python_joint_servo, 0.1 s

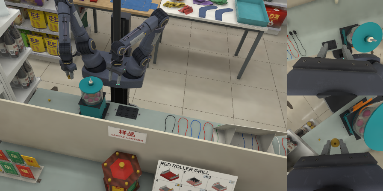R joints -1 -2 1 131 -26 55 -135, 291 -245 284, 0 -1 -100, 46 89 -1, 29. L joints -43 7 -9 113 -21 61 23, 361 78 383, 19 -7 -98, -34 -94 0, 48. Torso joints 581. Base. Camera 1426 352 1457, -68 -5 -74, -16 98 8
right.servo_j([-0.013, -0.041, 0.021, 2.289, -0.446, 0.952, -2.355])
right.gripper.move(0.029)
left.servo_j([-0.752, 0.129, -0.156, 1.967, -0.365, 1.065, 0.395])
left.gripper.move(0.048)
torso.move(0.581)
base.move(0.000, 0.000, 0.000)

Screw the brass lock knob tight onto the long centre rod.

right.servo_j([-0.113, -0.023, 0.114, 2.201, -0.387, 1.079, -2.475])
right.gripper.move(0.000)
